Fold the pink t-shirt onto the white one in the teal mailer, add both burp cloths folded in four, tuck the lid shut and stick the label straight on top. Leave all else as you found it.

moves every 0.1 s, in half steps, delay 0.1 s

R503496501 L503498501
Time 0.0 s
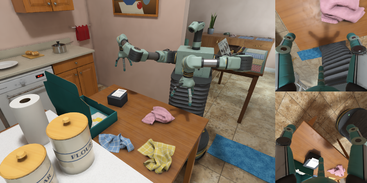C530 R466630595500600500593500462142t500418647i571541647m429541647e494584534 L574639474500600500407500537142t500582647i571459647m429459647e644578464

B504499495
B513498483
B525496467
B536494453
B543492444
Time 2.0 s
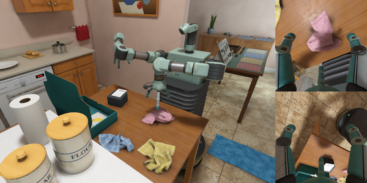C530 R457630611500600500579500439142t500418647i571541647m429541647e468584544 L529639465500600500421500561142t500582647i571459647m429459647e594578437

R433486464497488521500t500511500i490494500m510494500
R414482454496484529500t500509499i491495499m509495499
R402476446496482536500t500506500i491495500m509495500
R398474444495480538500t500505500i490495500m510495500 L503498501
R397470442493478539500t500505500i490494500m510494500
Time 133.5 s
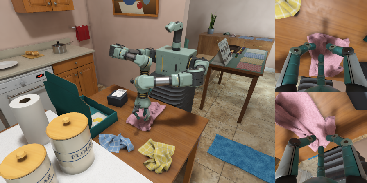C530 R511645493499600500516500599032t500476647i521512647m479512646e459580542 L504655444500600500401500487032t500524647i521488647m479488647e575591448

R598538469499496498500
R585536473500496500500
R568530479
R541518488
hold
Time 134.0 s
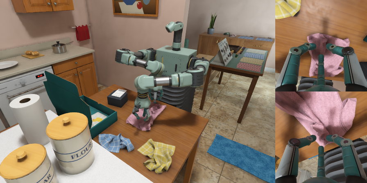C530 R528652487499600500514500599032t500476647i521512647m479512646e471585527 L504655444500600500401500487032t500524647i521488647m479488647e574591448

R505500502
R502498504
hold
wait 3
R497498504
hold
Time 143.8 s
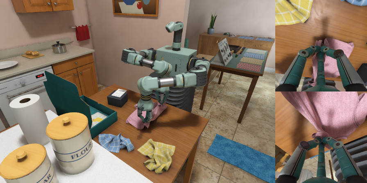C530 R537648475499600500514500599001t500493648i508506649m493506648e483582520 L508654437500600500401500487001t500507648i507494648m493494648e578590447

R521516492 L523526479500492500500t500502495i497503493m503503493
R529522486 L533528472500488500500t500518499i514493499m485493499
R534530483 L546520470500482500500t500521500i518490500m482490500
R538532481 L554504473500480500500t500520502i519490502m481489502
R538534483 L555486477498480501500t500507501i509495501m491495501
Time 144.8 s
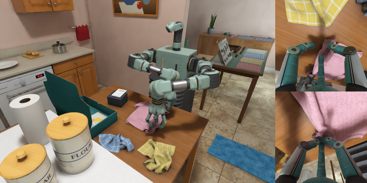C530 R548658469499600500514500599001t500493648i508506649m493506648e494590512 L524654427499600500406499467041t500529647i525486646m475486646e593590442

R521518492 L561472483500482500500
R519516493 L563476484501484497500
R519516493 L565478487499484498500
R517514494 L566480489500484500500
R515514495 L566482494500484500500
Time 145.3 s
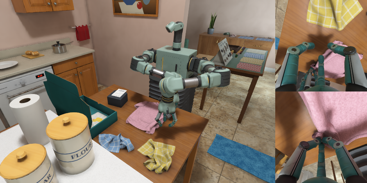C530 R552663466499600500513500599001t500493648i508506649m493506648e498593510 L536649423500600500410500456041t500529647i525486646m476486646e605587440

R515512495 L567482495500484500500
R513510496 L566484498500484500500
R511510495 L567484500500484500500
R510508497 L568486502502486499500
R510508497 L569486504501486497500
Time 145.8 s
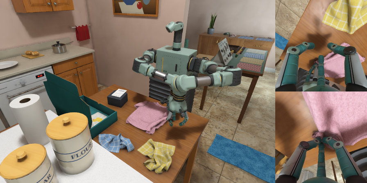C530 R555666465499600500514500599001t500494648i508506649m493506648e502595509 L550646421499600500416499446041t500529647i525486646m476486646e619586440

R510506497 L570490505501486497500
R508504498 L568490506500486500500
R504502500 L569492508500486500500
R503502501 L567494509500486500500
L558494509499488498500
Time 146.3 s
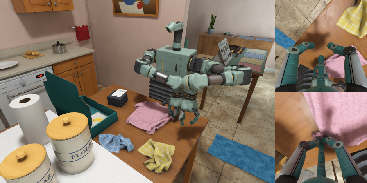C530 R557668463499600500514500599001t500494648i508506649m493506648e504597508 L565645422499600500422500437041t500529647i525486646m476486646e632586442

L544496507500492500500
L526496507500494500500
hold
hold
hold
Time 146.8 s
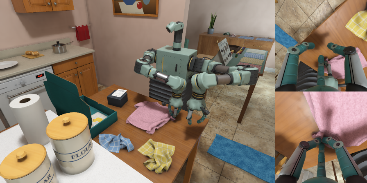C530 R557668463499600500514500599001t500494648i508506649m493506648e504597508 L573644422499600500426499433041t500529647i525486646m476486646e641587444

hold
Lt500499500
Rt500529479i465479468m532480469 Lt500497499i497501499m503501499
Rt500509491i484490486m514491486 Lt500492498i491505497m509505497
Rt500487498i507503497m492503497 Lt500497499i497502499m503502499
Rt500481499i514507499m485508499 Lt500493498i492505497m508505497
Rt500479501i516509500m483510501 Lt500503501i503498502m496498502
Rt500489501i512507501m488507502
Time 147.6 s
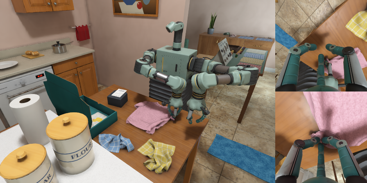C530 R557668463499600500514500599014t500484646i512507646m488507645e504597508 L573644423499600500426500432028t500523645i519489644m482489645e641587444

Rt500497500i504503500m496502500
Rt500501500
Ri499499500
Rt500503499i497498499m504498499
Rt500507498i493495497m508496497
Ri492495497m508495497
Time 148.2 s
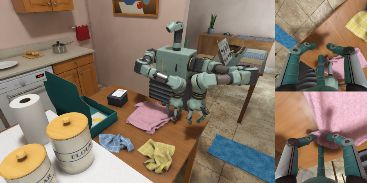C530 R557668463499600500514500599036t500474646i522513646m478513646e504597508 L573644423499600500426500432035t500526646i522487647m478487647e641587444

R501488502t500498501i502501501m497502501
R501474502
R498454505 L500498504500502500500
R494438510 L501498506500504500500
R481440525 L499500516500508500500
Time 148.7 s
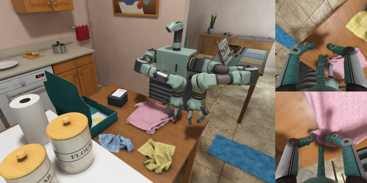C530 R557665463499600500513500599034t500475647i521512646m478513646e504595508 L573644423499600500426500433035t500526646i522487647m478487647e641587444

R466454544 L496502529500510500500
R449472559 L493504539500512500500
R442482567 L490504547499512498500
R438488569e421496535 L489506550500510500500
R441492570e424502536 L490506552500510500500
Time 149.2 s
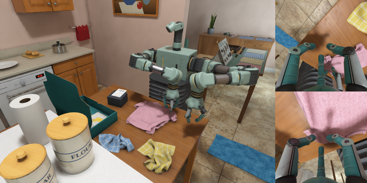C530 R550657471500600500514500599035t500474647i522513646m478513646e494588513 L572645428500600500422500438035t500526646i522487647m478487647e641587444

R441494570 L491508554500508500500
R442494572 L489508555500510500500
R439494571 L486510561500510500500
R439494571 L484512566500510500500
R441496570 L480514572500512500500
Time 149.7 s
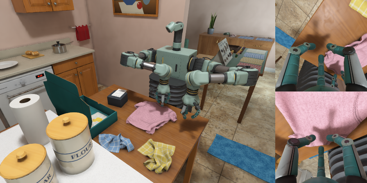C530 R538656485500600500514500599035t500474647i522513646m478513646e478588521 L570648438500600500418500443035t500526646i522487647m478487647e640588444

R446500567 L479518578500512500500
R450504561 L476522581500514500500
R454506556 L472524583500512500500
R459508552 L471524584500512500500
R463510547 L468524583501512502500
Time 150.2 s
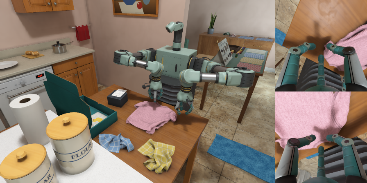C530 R527656498500600500514500599035t500474647i522513646m478513646e466588531 L566652454500600500413500451035t500526646i522487647m478487647e635590442

R466514544 L468526583503512501500
R470516538 L467526581502510499500
R473516536 L467528581500510500500
R476518532 L466528580500510500500
R480516528 L470524573
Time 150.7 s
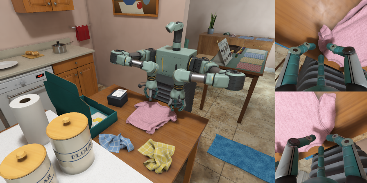C530 R520659506500600500514500599035t500474647i522513646m478513646e459590538 L559658470500600500409500458035t500526646i522487647m478487647e622593439

R486514521 L475520562500508500500
R491508513 L483512542
R496504509 L491506522
hold
hold
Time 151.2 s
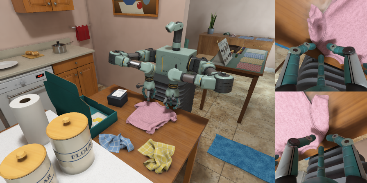C530 R517662510500600500514500599035t500474647i522513646m478513646e456592541 L554662481500600500407500462035t500526646i522487647m478487647e609596439

hold
R501502502 L501504502
R500508500 L502510504
R499516498 L504518503
R498524496 L504524503
R498528496 L504528503
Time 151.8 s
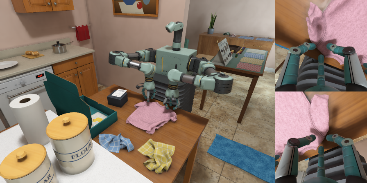C530 R517663510500600500514500599035t500474647i522513646m478513646e456593541 L555664481500600500407500462035t500526646i522487647m478487647e609597438

R498530496 L504528503
R498528496 L502528504
R498528496 L503528505
R499524498 L502524504
R497518499 L502520504
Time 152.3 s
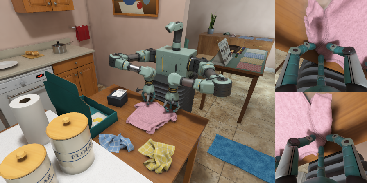C530 R517670509500600500513500599035t500474647i522513646m478513646e456597540 L555670482500600500407500462035t500526646i522487647m478487647e609601438

R497510499
hold
hold
hold
Rt500504500i497498500m503498500 Lt500496500i497502500m504502500
Rt500505500i496498500 Li496502500
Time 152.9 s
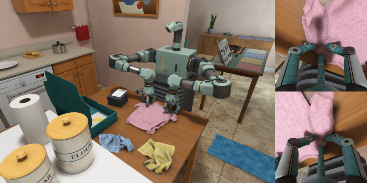C530 R516672508500600500514500599035t500474647i522513646m478513646e456599540 L555672482500600500407500462035t500526646i522487646m478487647e609603438

Rt500505500m504498500 Lt500496500i496502500m504502500
Rt500505500i496498500m504498500 Lt500496500i496502500m504503500
Rt500505500i496498500m504498500 Lt500496500i496502500m504502500
Rt500505500i496498500m504498500 Lt500496500i496502500m504502500
Rt500505500i496498500m504497500 Lt500496500i496502500m504502500
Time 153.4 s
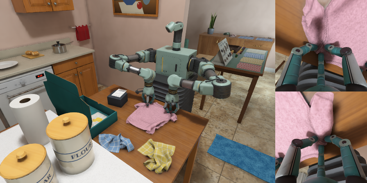C530 R516672508500600500514500599022t500482647i516510646m483510646e456599540 L555672482500600500407500462022t500519646i517490646m484491647e609603438

Rt500505500i496497500m504497500 Lt500496500i496502500m504502500
Rt500506500i496497500m504497500 Lt500496500i496502500m504502500
Rt500506500i496497500m504498500 Lt500495500i496502500m504503500
Rt500506500i496497500m505498500 Lt500495500i496502500m505503500
Rt500506499i495497500m505497500 Lt500495500i496503500m505503500
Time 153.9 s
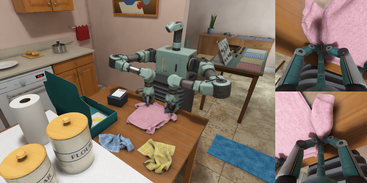C530 R516672508500600500514500599010t500489647i511507647m487507647e456599540 L555672482500600500407500462011t500514647i511493646m488493647e609603438

Rt500507499i495497499m506497499 Lt500494499i496503500m505503499
Rt500507499i494497499m506496499 Lt500498499i496503500m502501499
Rt500502499i494496499m505497499 L503502501t500499499i495503500
Rt500509495i491494495m510494495 Li494503499
Rt500521487i477486483m524486483 Lt500493497i493504496m508505496
Rt500531479i466480469m535480469 Lt500481490i479512484m523512485
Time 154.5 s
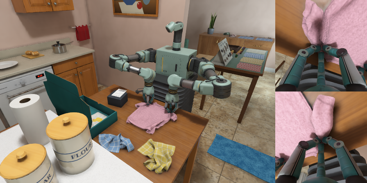C530 R516672508500600500514500599004t500491648i509505648m490506649e456599540 L555672482500600500407500462007t500513648i508496648m488494648e609603438

Rt500534475i463478464m538478464 Lt500472482i469518471m534518472
Lt500470479i466520466m536519467
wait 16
R502490504 L500488500
R502476504500502500500 L499474498500498500500
R501454502 L495452494500496500500
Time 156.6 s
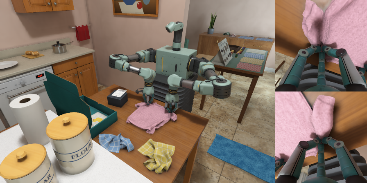C530 R516671508500600500514500599002t500493648i508505647m491506648e456599540 L555672482500600500407500462002t500510646i507496646m491497646e609603438

R500438500500504500500 L491436491500494500500
R498428496500506500500 L487426488500494500500
R499426494498506501500 L485424487498494501500
R496424491496506502500 L482424482
R491426487495504503500 L479426481497494504500
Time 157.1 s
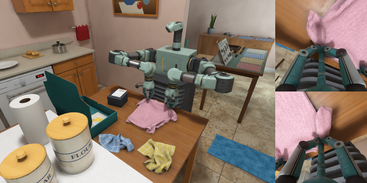C530 R516659507499600500517500599002t500493648i508505647m491506648e456591541 L553659479499600500409499459002t500510646i507496646m491497646e610595439

R487428482496504504500 L479428477496494504500
R481430476496504504500 L476430474494494505500
R479432471496506504500 L476432470493496504500
R477434467495506503500 L473434469495496503500
R473436464495506503500 L472436467496496504500
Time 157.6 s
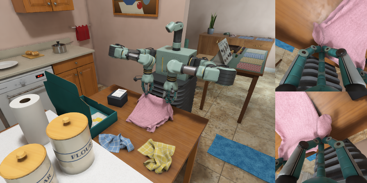C530 R513645502497600496520504598002t500493648i508505647m491506648e457580544 L548645473497600496410495456002t500510646i507496646m491497646e610586440

R471438461493504504500 L471436465496494504500
R470438462494504505500 L471438465494494505500
R469440460494504505500 L471440465494494505500
R469440460494506505500 L470442463494496505500
R468442458 L470442463495496503500
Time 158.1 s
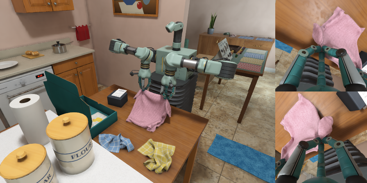C530 R507633494494600493523509597002t500493648i508505647m491506648e459572546 L542633466494600493412491453002t500510646i507496646m491497646e610578442

R469442460495506503500 L470442463495496503500
R469442460493504504500 L470440463494494505500
R470440462491504504500 L470440462494496505500
R470440462492502506500 L470440462492496506500
R470440462492502506500 L470440462492498506500
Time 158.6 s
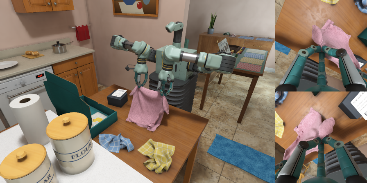C530 R500621485491599489526513596002t500493648i508505647m491506648e462565547 L535621457491599489414487450002t500510646i507496646m491497646e608571445

R469440460492502506500 L469440460490498507500
R469440460492502506500 L469440460490498507500
R468442458490502507500 L469442460490498507500
R468442458490502507500 L468442458492498506500
R468442458490502507500 L466444459492498506500
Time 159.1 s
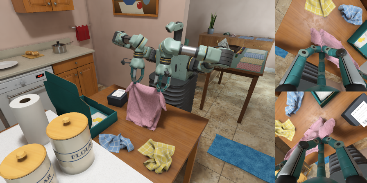C530 R493609476487598484527519594002t500493648i508505647m491506647e466559547 L529609449487598483416480450002t500510646i507496646m491497646e605565448

R468444458492502506500 L466444459492498506500
R468446458492502506500 L466444459490498507500
R465446457491502504500 L467446456490498507500
R465446457489502505500 L467446456490498507500
R465446457490502507500 L466446454492498506500
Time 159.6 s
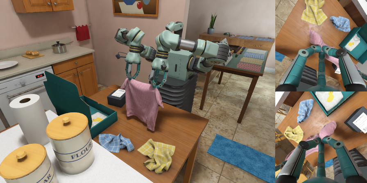C530 R486599467483596478527526593002t500493648i508505647m491506647e472554545 L521598439483596478417474450002t500510646i507496646m491497646e600559452

R465448457490502507500 L467448456492498506500
R470456463 L470456462494500505500
R477466471494500505500 L477464471494500505500
R486478485 L487478482
hold
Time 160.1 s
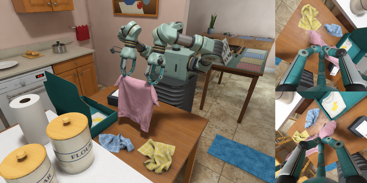C530 R479590458479594474527531591002t500493648i508505647m491506647e478552541 L515590431479594474419469451002t500510646i507496646m491497646e594556455

hold
R499496503
hold
hold
hold
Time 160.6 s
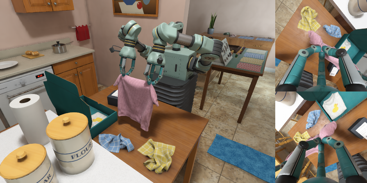C530 R479589458478594473526532591002t500493648i508505647m491506647e479552541 L514589430479594473419468451002t500510646i507496646m491497646e593555456

hold
hold
hold
hold
hold
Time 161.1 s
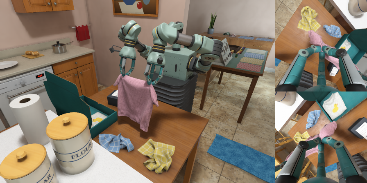C530 R479589458478594473526532591002t500493648i508505647m491506647e479552541 L515589430479594473419468451002t500510646i507496646m491497646e593555456

hold
hold
hold
hold
hold
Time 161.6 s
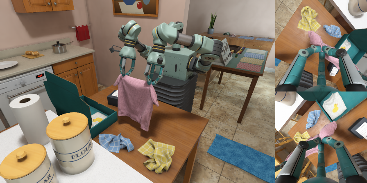C530 R479589458478594473526532591002t500493648i508505647m491506647e479552541 L515589430479594473419468451002t500510646i507496646m491497646e593555456

hold
R495500494 L494498496
R488504486498500501500 L487502487498500501500
R478510473496500502500 L478510473496500504500
R471518465493500504500 L470518463494500505500
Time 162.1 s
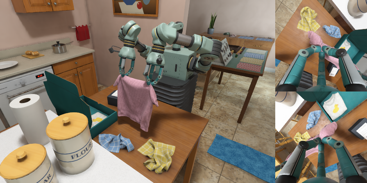C530 R478589456478594473526533591002t500493648i508505647m491506647e479552540 L513589429479594473419467451002t500510646i507496646m491497646e592556456

R470530463492500506500 L471530465492500506500
R479542471490500507500 L477540471492500506500
R488552486 L488550486
R498556501 L500556500
R508558512 L506558513
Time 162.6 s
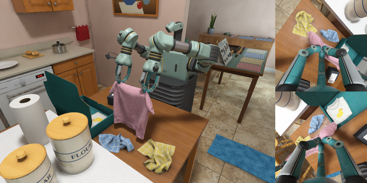C530 R473597450475591468525538589002t500493648i508505647m491506647e477557537 L508597422475592469420462453002t500510646i507496646m491497646e590561453

R513558521502498499500 L514558520500500500500
R519554529504498498500 L520554526503502496500
R524550535505498497500 L526550534504504496500
R529542539507498496500 L529544539504504496500
R530538543507496496500 L531540545504504496500
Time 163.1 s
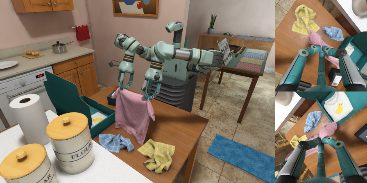C530 R476609454476592470525536590002t500493648i508505647m491506647e471562539 L512609426476592470419464453002t500510646i507496646m491497646e594567449

R532538546507496496500 L533538544505502493500
R534538546506496495500 L533538544505502493500
R531540545506498495500 L530538543506502495500
R530540543506498495500 L530540543506504495500
R530542541507498496500 L530540543506504495500
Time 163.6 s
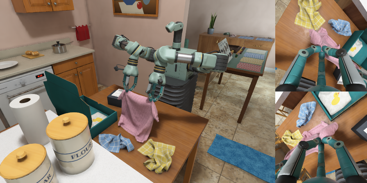C530 R482618463479594473524531592002t500493648i508505647m491506647e466564543 L518618435479594473417468454002t500510646i507496646m491497646e600570446

R530542541507498496500 L530542543506502495500
R531542540509498496500 L530542543506502495500
R530542541508498494500 L531542540506502495500
R530542541508498494500 L530540541508502494500
R530542543506496495500 L530540541508502494500
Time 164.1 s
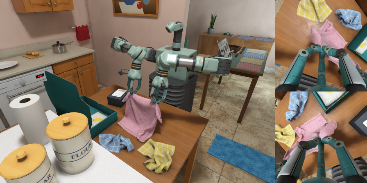C530 R489627470483596478523526594002t500493648i508505647m491506647e463568544 L524627443482596478415473454002t500510646i507496646m491497646e604574444

R530542543507496496500 L530540541508502494500
R530540543507496496500 L530542543506502495500
R530540543509498496500 L532542542505502493500
R530542543508498494500 L532542542505502493500
R530542543508498494500 L531540540506504495500
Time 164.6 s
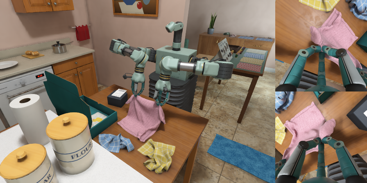C530 R495636479486597483522520596002t500493648i508505647m491506648e460572545 L531636451486597482413479454002t500510646i507496646m491497646e606578442

R530540543506498495500 L530540543508504494500
R530540543507498496500 L530540543508504494500
R532538542507498496500 L531538545508502494500
R533538544508496494500 L533538544506502495500
R533538544508496494500 L533536544506502495500
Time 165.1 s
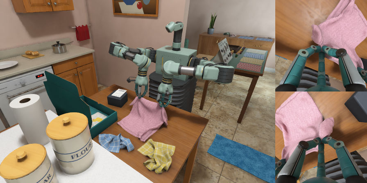C530 R501644487489599487521515597002t500493648i508505647m491506648e458577544 L537645460490599488412485455002t500510646i507496646m491497646e608583441

R532536546508496494500 L533536544506504495500
R532534546508496494500 L534534546508504494500
R532534546508496494500 L534534546508504494500
R533536544506496495500 L534536546508502494500
R531538545507498496500 L533538544506504495500
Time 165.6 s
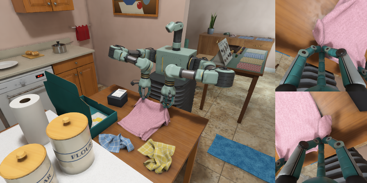C530 R508652496494600492519509598002t500493648i508505647m491506648e457582543 L544652468493600493410491457002t500510646i507496646m491497646e609588440

R530540543507498496500 L530540543506504495500
R530542541509496496500 L530542541506504495500
R529546539508496494500 L529544539508504494500
R526548538506494495500 L527548536506504495500
R524550535504494496500 L525548532506506495500
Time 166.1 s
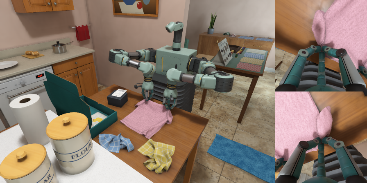C530 R514661504498600498517503599002t500493648i508505647m491506648e457589541 L550661477497600497409496459002t500510646i507496646m491497646e609594439

R519544529504494496500 L521544528
R513534522 L515534521503504496500
R507520514 L509520513
R504510507 L504508507502502499500
R502502504 L502502504
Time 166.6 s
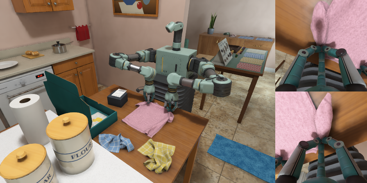C530 R518669509500600500514500599002t500493648i508505647m491506648e457596540 L554669481500600500408500462002t500510646i506496646m491497646e608600438

hold
L501498502
hold
Rt500529479i468480469m533480469 Lt500475483i470518472m531516473
Rt500510491i485490486m516490486 Lt500491492i487508488m515506488
Rt500488498i508504497m494503497 Lt500510499i509495498m493494498
Rt500480499i516509499m485508499 Lt500517501i517490501m485489501
